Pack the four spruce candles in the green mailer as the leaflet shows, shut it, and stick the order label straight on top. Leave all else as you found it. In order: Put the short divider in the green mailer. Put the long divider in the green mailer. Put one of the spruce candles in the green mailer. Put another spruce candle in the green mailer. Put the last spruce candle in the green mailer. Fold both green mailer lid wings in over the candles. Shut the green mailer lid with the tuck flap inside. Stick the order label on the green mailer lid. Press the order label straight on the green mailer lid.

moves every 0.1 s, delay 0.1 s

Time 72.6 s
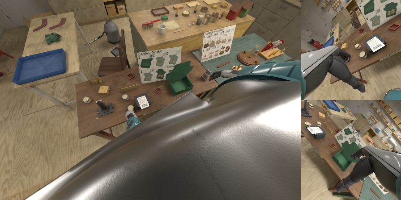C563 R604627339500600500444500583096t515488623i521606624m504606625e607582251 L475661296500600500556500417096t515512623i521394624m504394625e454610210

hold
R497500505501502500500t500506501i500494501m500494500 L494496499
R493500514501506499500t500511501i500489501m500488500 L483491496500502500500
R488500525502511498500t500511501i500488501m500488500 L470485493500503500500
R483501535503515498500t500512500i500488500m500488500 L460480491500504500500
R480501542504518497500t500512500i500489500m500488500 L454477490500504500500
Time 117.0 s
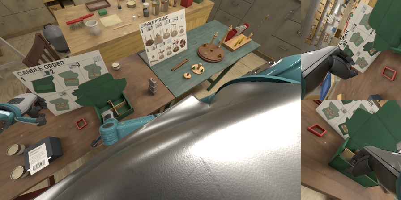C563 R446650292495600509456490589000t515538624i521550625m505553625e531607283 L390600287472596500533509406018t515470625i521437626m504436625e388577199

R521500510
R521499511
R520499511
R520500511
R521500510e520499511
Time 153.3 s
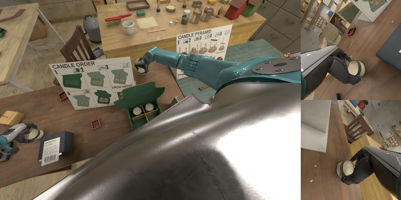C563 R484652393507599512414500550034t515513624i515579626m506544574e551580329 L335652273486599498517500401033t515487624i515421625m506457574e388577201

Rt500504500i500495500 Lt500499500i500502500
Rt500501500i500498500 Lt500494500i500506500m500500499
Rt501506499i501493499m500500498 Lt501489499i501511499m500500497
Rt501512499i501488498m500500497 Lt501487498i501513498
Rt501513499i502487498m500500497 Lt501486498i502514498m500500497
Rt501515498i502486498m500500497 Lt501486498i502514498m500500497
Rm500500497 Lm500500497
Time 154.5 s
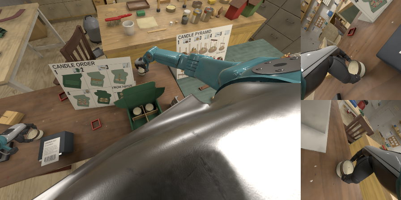C563 R485649393507599512413500550032t515514624i515577625m506544567e552579329 L335649273486599498517500401031t515486624i515422625m506456566e387575199

R500465500m500500497 L507459505500503500500m500499498
R500458501 L517457509500504500500
R500453501 L529461512500505500500
R500453500m500501498 L540468513500506500500
R500454500e510481509 L547475513500506500500e496489488
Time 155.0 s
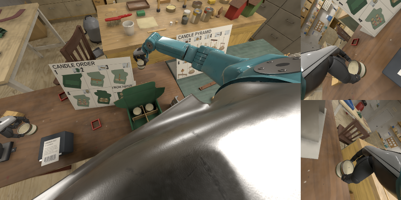C563 R484628393507599513414500550032t515515624i515577625m506544564e560572333 L347629278485599499509500400032t515486624i515422625m506455564e383567190

R500461500 L551482512500506499500m500499499
R500471500 L552487511500506499500
R500482500 L553491510500506499500
R500492500 L554494509500506499500
L555497508500506499500
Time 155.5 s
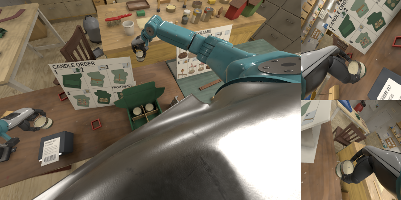C563 R485614393507599512414500550032t515515624i515577625m506545562e562567336 L374622283486599500499500400032t515486624i515422625m506455563e383567188

L555499507500505500500
L555502505500505500500
L555504503500506500500
L554507500500506499500
L552509498500506499500
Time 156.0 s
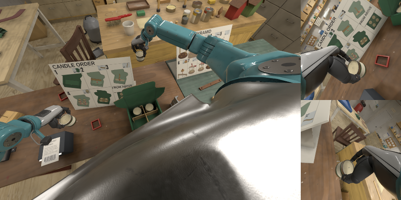C563 R484614393507599512414500550032t515515624i515577625m506545562e562567336 L403624286486599502489500401032t515486624i515422625m506455563e387574191

L544510496500505500500
L533508496500504500500
L521506496
L509503498
hold
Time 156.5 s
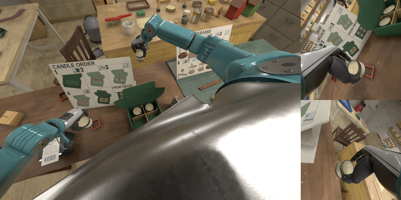C563 R484614393507599512413500550032t515515624i515577625m506545562e562567336 L418627284486599503483500401032t515486624i515422625m506455563e391581193

hold
B496499496
B485496483
B469492467
B456489453
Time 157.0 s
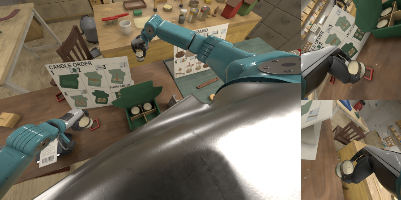C563 R485615393507599512414500550032t515515624i515577625m506545562e563567335 L419628284487599502483500401032t515486624i515422625m506455563e392580192

B449488445
B448488443
B453489449
B464491460
B478495476
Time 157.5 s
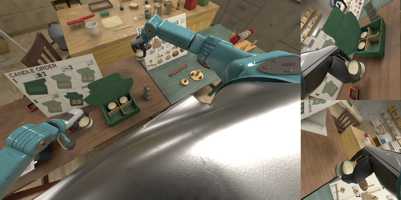C563 R484614393507599513413499550032t515515624i515577625m506545562e561567336 L418627284486599503483500401032t515486624i515422625m506455563e390581193

hold
hold
hold
hold
hold
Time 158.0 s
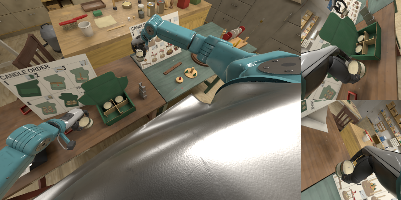C563 R485614393507599512413500550032t515515624i515577625m506545562e562567335 L418628284486599502483500401032t515486624i515422625m506455563e391580192

hold
hold
L503492503500501500500
L510483507500503500500
L520480515500505500500
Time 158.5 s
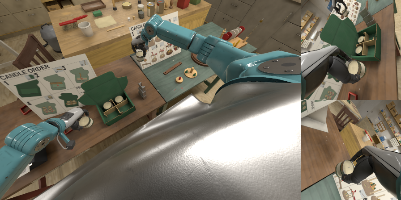C563 R484614393507599512414500550032t515515624i515577625m506545562e562567336 L421623286486599503481500402032t515486624i515422625m506455563e391580195

L528483521500506500500
L533492526500506500500
L535502528500506500500
L534513525500506500500
L528520521500506500500
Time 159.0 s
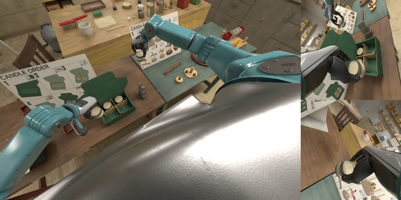C563 R484614393507599512414500550032t515515624i515577625m506545562e562567336 L436622298486599504471500404032t515486624i515422625m506455563e397587213

L519521514500505500500
L510518508501503500500
L505511502
hold
hold
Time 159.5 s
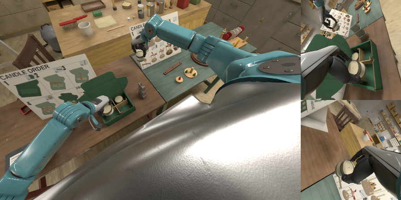C563 R484614393507599512413500550032t515515624i515577625m506545562e562567336 L442630302487599505466500406032t515486624i515422625m506455563e402591216

hold
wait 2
L499510501500501500500
L499520501
L500525500
L501526499
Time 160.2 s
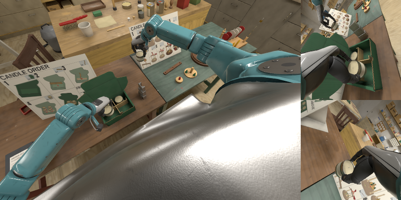C563 R484614393507599512413500550032t515515624i515577625m506545562e562567336 L442637302487599505466500406032t515486624i515422625m506455563e403592215

L500526500500500500500
L500524500
L500518500
L500513500
L500511500
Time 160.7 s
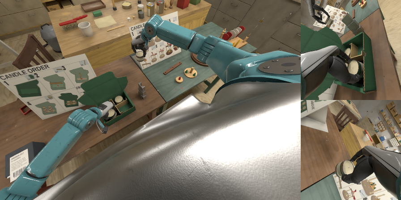C563 R484614393507599512413500550032t515515624i515577625m506545562e562567336 L442648302487599505466500406032t515486624i515422625m506455563e406595213

L500510500
L500506499
L500502500
L500500500
hold
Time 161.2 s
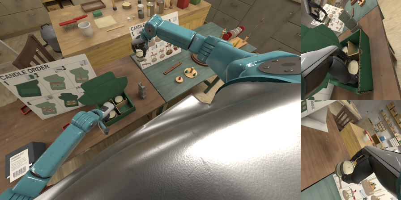C563 R484614393507599512413500550032t515515624i515577625m506545562e562567336 L442651302487599505466500406032t515486624i515422625m506455563e407595213

Lt501489499i500510499
Lt500496500i500504500
L500500500t500501500i500499500
Lt500501500i501499500
Lt500502500i500498500
Li500499500
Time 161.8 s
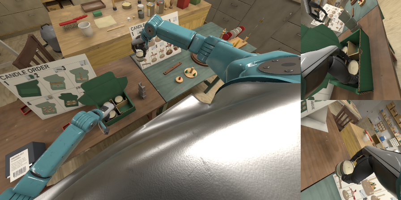C563 R484614393507599512413500550032t515515624i515577625m506545562e562567336 L442651302487599505466500406035t515487624i515420626m506455563e407595213

hold
hold
R501490492500498500500 L500488500m500501504
R502480482500495500500 L500476500t500499500m500500506
R504472470500492500500 L498467499m500500506
R503470460500490500500 L495464496m500500506e485487503
